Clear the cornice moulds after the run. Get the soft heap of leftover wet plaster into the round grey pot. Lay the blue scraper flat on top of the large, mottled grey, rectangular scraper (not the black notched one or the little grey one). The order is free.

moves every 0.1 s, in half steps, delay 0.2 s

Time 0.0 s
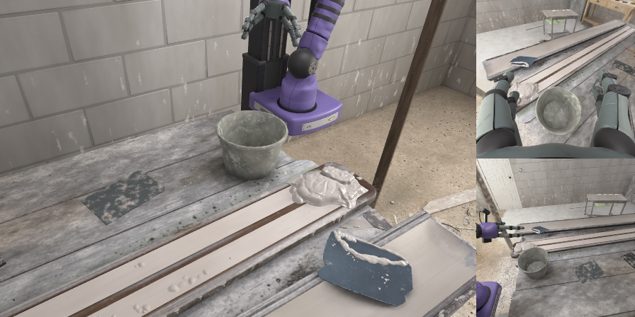C536 R521582508490548413401491506126t518426647i518574647m482574647r482426647e593551613

hold
R503504494500498502500t500506500i500494500m500494500r500506500
R505510489499494506500t500512500i500489500m500489500r500511500
R511522475499488512500i500489500m500489500r500511500
R517534460498482518500t500509499i500489499m500489499r500511499
R525548443497476526500t500506500i500489500m500489500r500511500e460482483
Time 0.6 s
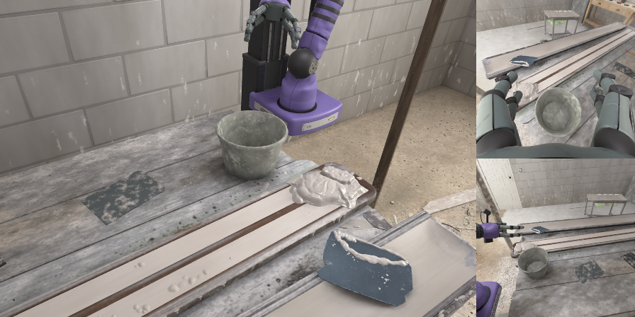C536 R522584505492547412401486501111t518437647i518564647m482564647r482436647e590550614

R531560429496470532500t500505500i500489500m500489500r500511500e459474459
R534566419496468536500t500506500i500488500m500488500r500512500e444472449
R534568417496466538500t500507500i500489500m500489500r500511500e430472443
R536570418495466540500t500508500i500489500m500489500r500511500e430476431
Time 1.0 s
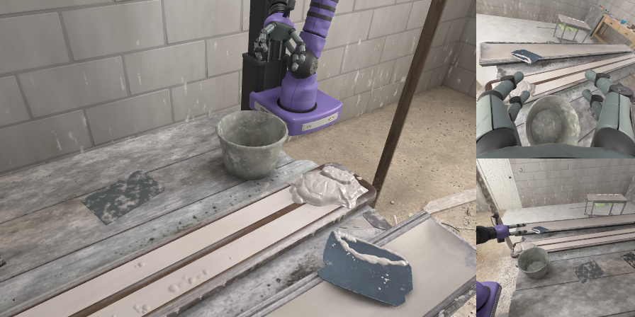C536 R529597489501544410409463481091t518444647i518551647m482551647r482449647e579545607

R536568418497468540500t500508500i500488500m500488500r500512500e435480418
R536568418500470538500t500508500i500488500m500488500r500512500
R536568416499470540500t500509500i500489500m500489500r500511500
R536568416499470540500t500509500i500495500m500495500r500505500
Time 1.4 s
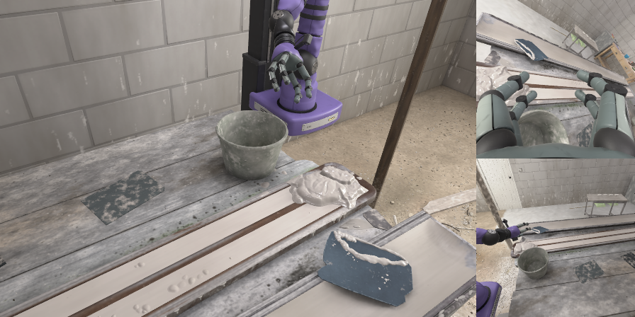C536 R537612471510545411431439462068t518453647i518538647m482538647r482462647e565540589

R538568416499470540500t500510500i500496500m500496500r500504500
R538566416501468540500t500501500
R536566414503468541500t500510498i500482496m500482496r500518496
R536566416505468541500t500503500i500499500m500499500r500501500
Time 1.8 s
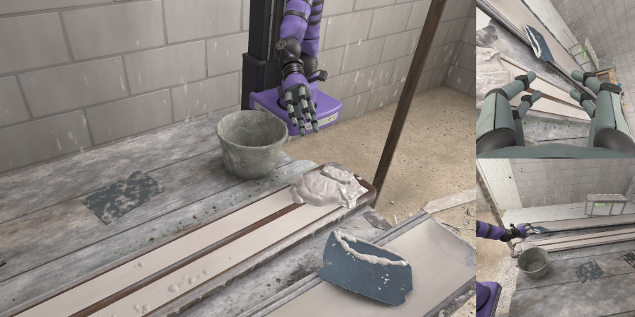C536 R546628453516550415463423448052t518464647i518532647m482531647r482469647e552542567

R536566416505466541500t500505500
R534564417505468539500t500502501
R531566421506472535500t500502500
R528564431505478527500t500501500e491548418
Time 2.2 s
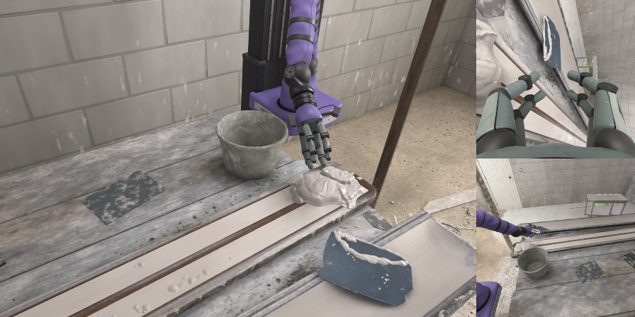C536 R553643434520559422502420440045t518468646i518529647m482529647r482471647e547550544

R521562438502484518500
R514554451501490510500
R512544463
R505530474
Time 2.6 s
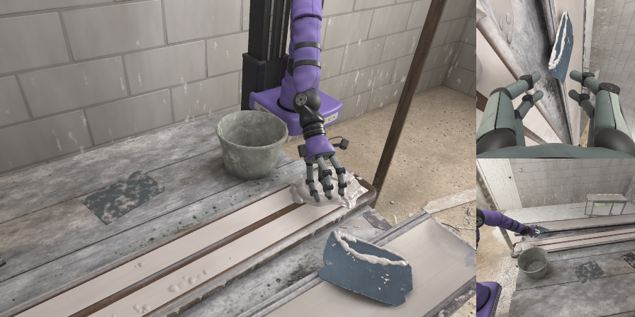C536 R559658421521564426522424439045t518470646i518530647m482530647r482470647e547561528

R504520484
R501510492
hold
R500500500
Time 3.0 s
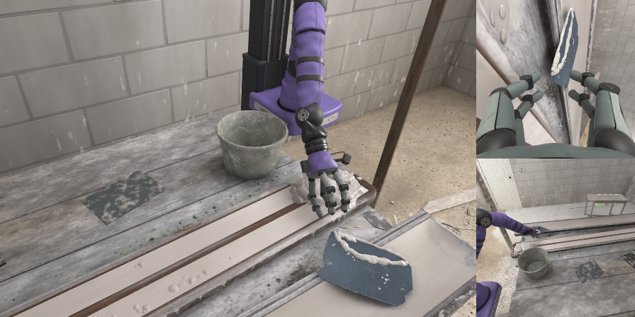C536 R560663417521564426522423440045t518470646i518530647m482530647r482470647e548565523

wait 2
R500502498
R501508492
R504516484
R507524477
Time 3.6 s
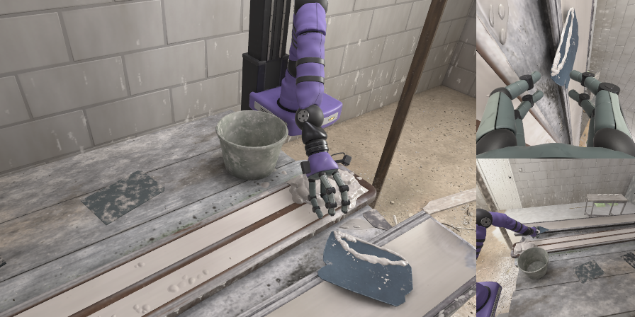C536 R560663416521564426522423440045t518470646i518530647m482530647r482470647e549565522

R505532470
R502532468500500502500e498534468
R512528467
R516520466
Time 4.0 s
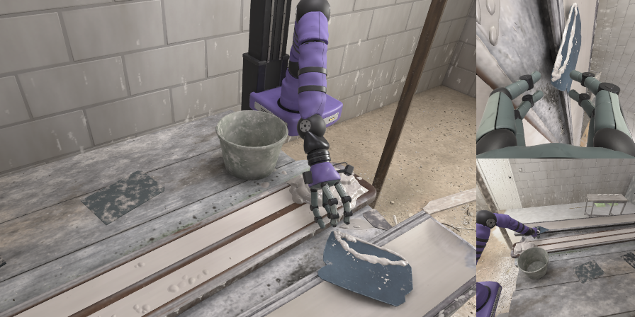C536 R560670410520564426522424439045t518470646i518530647m482530647r482470647e549572515

R518514466
R513506471
R506502481
R497502488
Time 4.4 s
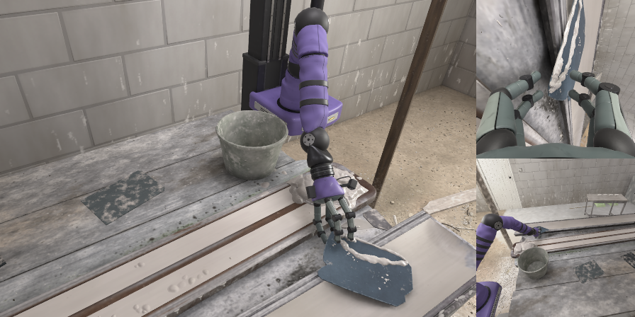C536 R565674402521565426523424440045t518470646i518530647m482530647r482470647e549578511

R497500492
hold
hold
Ri500499500m500499500r500501500
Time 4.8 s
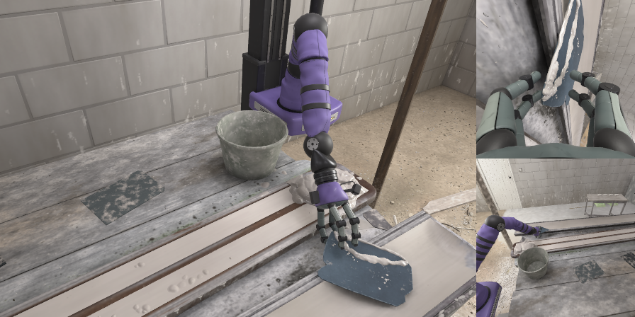C536 R565674400520564426523424440045t518470646i518530647m482530647r482470647e548579510

Rt500505500i500495500m500495500r500505500
hold
Rt500505500i500495500m500495500r500505500
Rt500505500i500495500m500495500r500505500
R498498502t500505500i500495500m500495500r500505500
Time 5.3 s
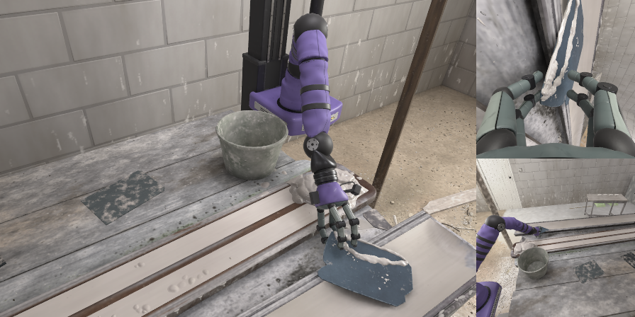C536 R564674400520564426523424440035t518474646i518526647m482526647r482474647e548579509

Rt500505500i500495500m500495500r500505500
Rt500505500i500495500m500495500r500505500
Rt500505500i500495500m500495500r500505500
R500500500t500505500i500495500m500495500r500505500
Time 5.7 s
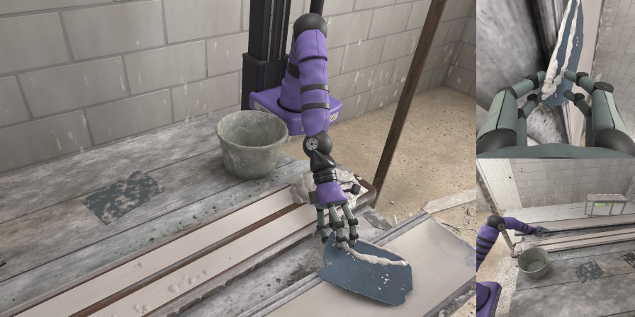C536 R564674400520564426523424440024t518480646i518520647m482520647r482480647e548579510

Rt500505500i500495500m500495500r500505500
Rt500505500i500495500m500495500r500505500
Rt500505500i500494500m500494500r500506500
Rt500505500i500494500m500494500r500506500
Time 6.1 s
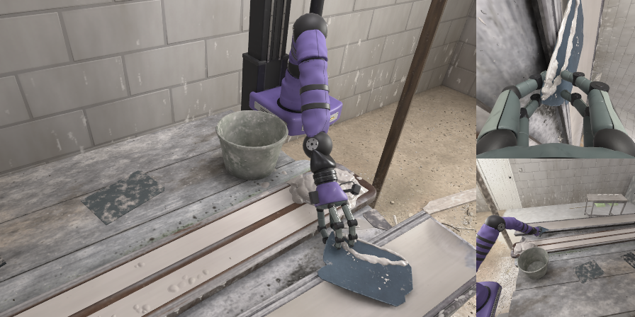C536 R564674400520564426523424440012t518486646i518515647m482515647r482485647e548579510

Rt500505500i500494500m500494500r500506500
Rt500499500i500494500m500494500r500506500
Rt500501499i500498499m500498499r500504499
Rt500515493i500479489m500479489r500521489
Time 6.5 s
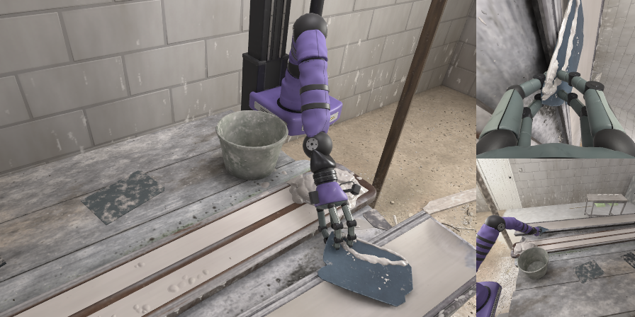C536 R564674400520564426523424440004t518489647i518509648m482509648r482491648e548579510

Rt500528484i500463474m500463474r500537474
R500500500t500534476i500455462m500455462r500545461
Rt500532478
R500502502m500456464r500544463
R500498504i500456464
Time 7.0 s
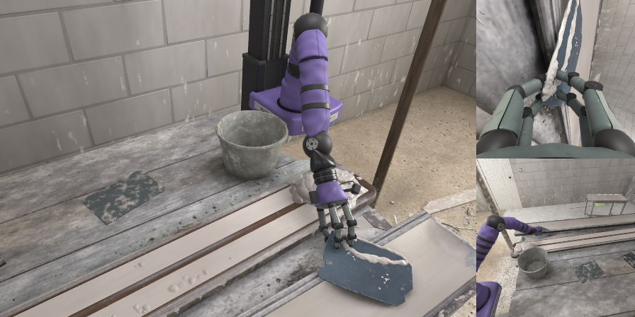C536 R564673400521563425523423441000t518493645i518508646m482507646r482493646e549579510

R500488504
R500476504
R499462506504500502500
R501448510504500500500
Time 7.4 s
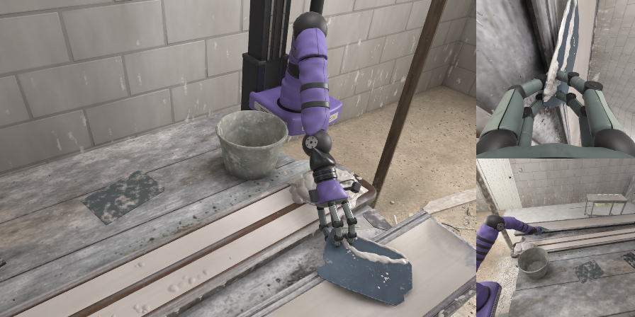C536 R564671400521563425522423441000t518494645i518508646m482507646r482493646e547578511

R498434514502502498500
R494420517t500528481i500456464r500542465e419490541
R497416522502502498500
R498416520502502496500i500455462m500456463r500541467
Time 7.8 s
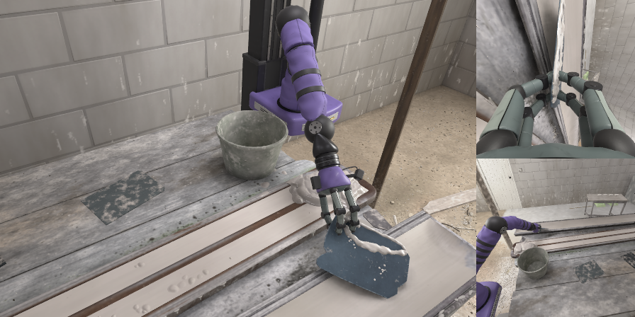C536 R563658402520564426521423440000t518496644i518507646m482507646r482495645e530575519

R498422518500502496500
R498432516500502496500t500526483m500455462r500539469
R499448512
R499466506500500498500
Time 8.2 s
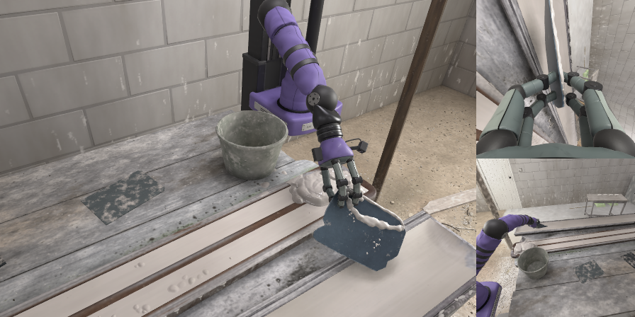C536 R563639407520565426518424438000t518496643i518508646m482507646r482496644e522571527

R502482502
hold
R500498500
hold
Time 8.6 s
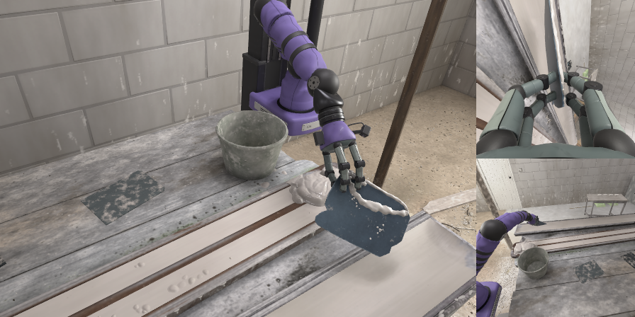C536 R563634408520565426518424438000t518496643i518508646m482507646r482496644e521571528

Rt500525484i500454461m500455461
R496500504498502498500
R487498507498506498500
R474496513500514500500
R461498520500520500500
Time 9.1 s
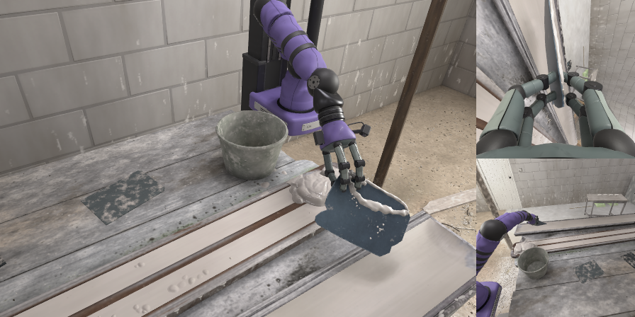C536 R562635408520564426516423438000t518496643i518508646m482507646r482496644e521569529

R448498528500528500500e555448533
R430496534500538500500i500454459m500455460r500539470e570444536
R421494541500544500500e572450535
R410496546502548498500e565460532
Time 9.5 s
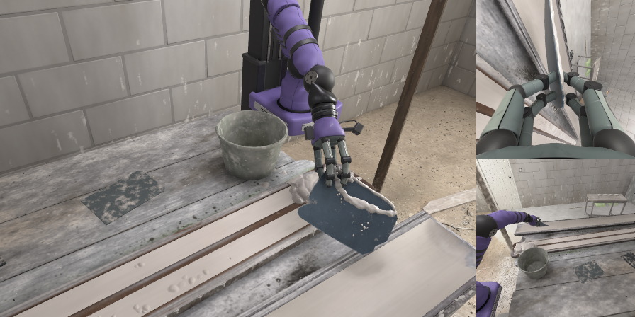C536 R551634413506564424505423436000t518496643i518508646m482507646r482496644e532559536

R408496546502548498500
R406498543502550498500
R406500543500550500500
R408502544500550500500
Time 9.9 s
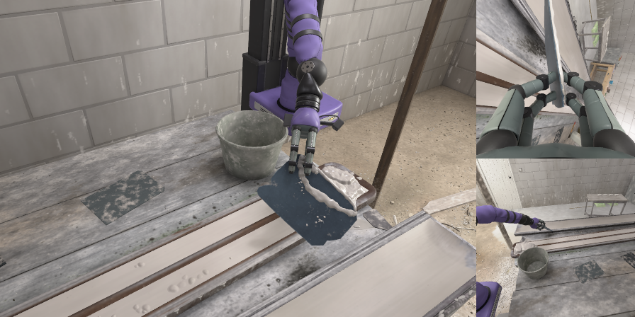C536 R531633423480565427481424438000t518496643i518508646m482507646r482496644e543552542

R406502543502550500500
R404502543502550500500
R406504543500550500500t500524485m500455459r500538471
R408504544500550500500
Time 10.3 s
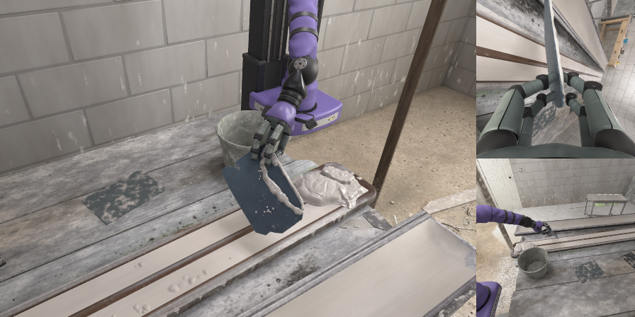C536 R509634433454566440459425449000t518496643i518508646m482507646r482496644e544552542

R406506543502550498500
R405506541502548498500
R405506541500548500500
R407508541500548500500
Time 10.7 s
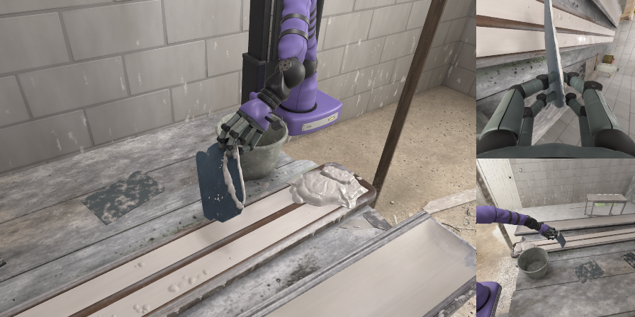C536 R485635444434567465440426469000t518496643i518507646m482507646r482496644e541555538

R413508538502546500500
R417508537502542500500
R430508530500536500500i500454457r500538472
R443506525500528502500
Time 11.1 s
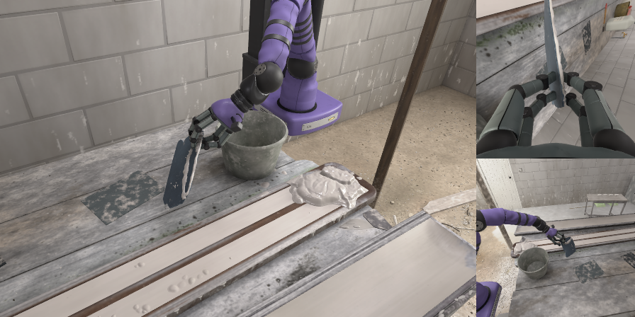C536 R467637453427567488434426489000t518496643i518507646m482507646r482496644e534561532

R460504517500520502500
R475502511500514500500
R487500507500508502500
Rt500524486m500454458r500538473
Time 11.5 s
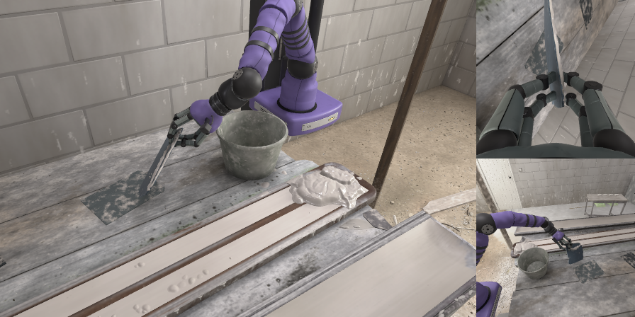C536 R456639458426567502433426502000t518496643i518507646m482507646r482496644e530566528

hold
R500498500
hold
R496504500
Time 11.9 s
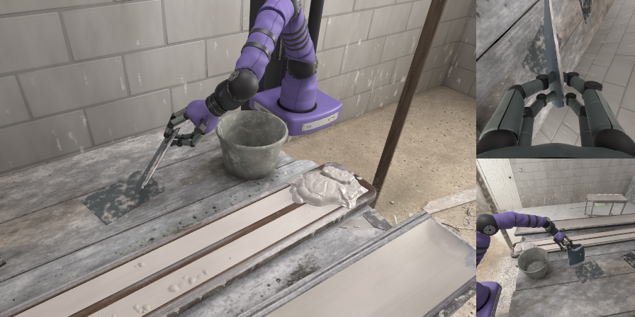C536 R455639458426567504433426504000t518496644i518507646m482507646r482495644e530566528

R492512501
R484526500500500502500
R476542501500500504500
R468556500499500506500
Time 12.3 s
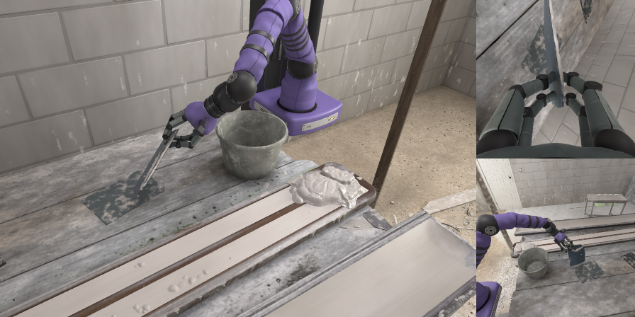C536 R453642459425566504434425503000t518496644i518507646m482507646r482495644e529567527

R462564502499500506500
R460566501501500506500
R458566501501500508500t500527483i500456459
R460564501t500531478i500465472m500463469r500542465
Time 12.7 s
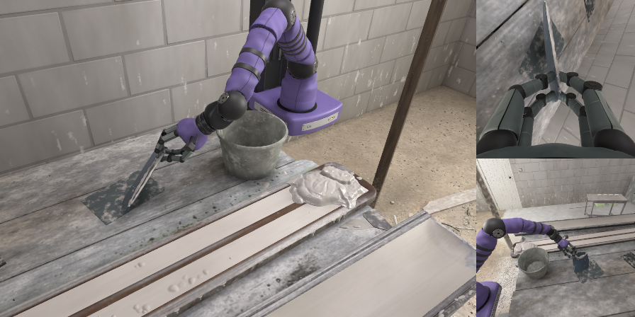C536 R445655459423563504437423503000t518494645i518499641m482501643r482495645e525575521

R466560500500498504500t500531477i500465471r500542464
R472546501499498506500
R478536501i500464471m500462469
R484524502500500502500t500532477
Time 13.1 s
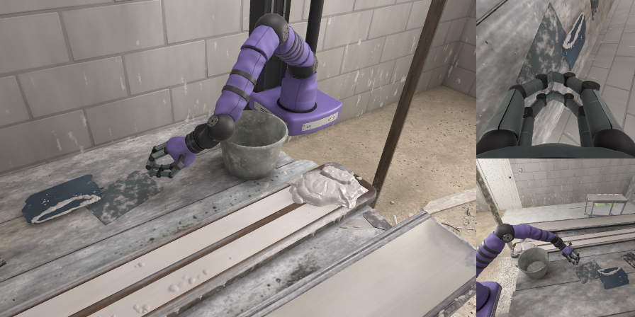C536 R437668459420560504440420503000t518493646i518500642m482502643r482494646e521584516

R490514503
R496506500t500530479i500468475m500466473r500540467
Rt500524485i500475483m500473481r500534476
Rt500517490i500483490m500481488r500525484
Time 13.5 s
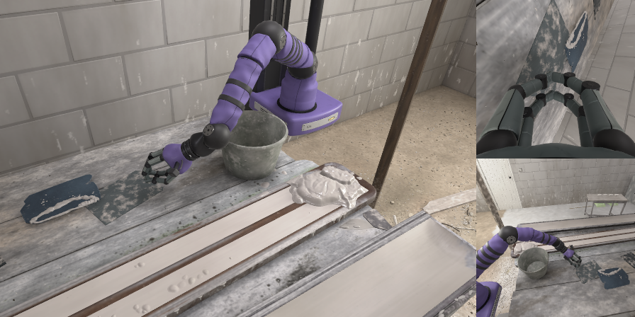C536 R434672459419559504441419503000t518493646i518500642m482501643r482493646e520587515

Rt500510494i500492496m500490494r500516490
Rt500504497i500501500m500499498r500507495
R494498501496502500500t500501498i500505502m500502500r500503497
R486496502490504499500t500491500i500517504m500514503r500491500
R471490503483506494500t500480501i500527505m500525504r500479502
R455486503471508491500t500479501i500527504m500526503r500476502
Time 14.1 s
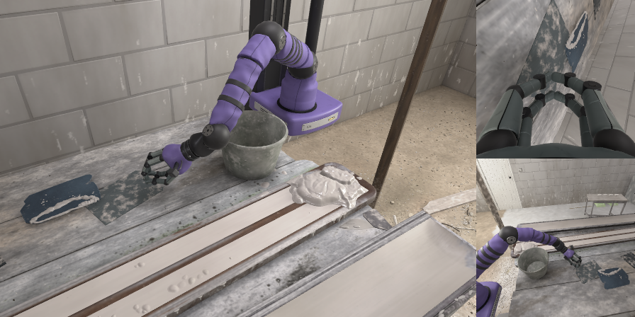C536 R433672459420559503441420505000t518490646i518502642m482505643r482492645e519587515

R439484505461510487500t500487500i500518501m500518501r500483501
R429480506454514484500t500496500i500508500m500508500
R423480507450514484500i500502500m500502500r500499500
R423486507452514484500t500501500i500499500m500499500
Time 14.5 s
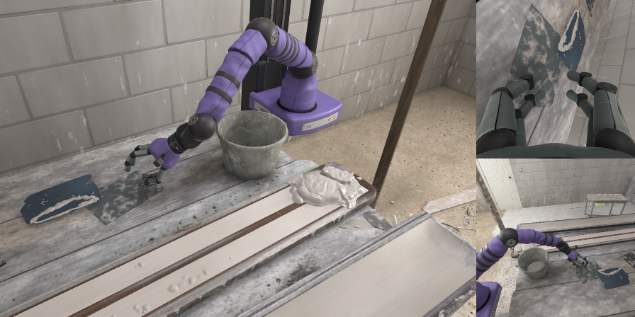C536 R422669459425565494436429528044t518470646i518529646m482530646r482470647e510586522

R423494507450514484500
R423502505450514484500t500501500r500501500
R423510507450514484500t500501500i500499500m500499500
R423516505450514484500m500499500r500501500
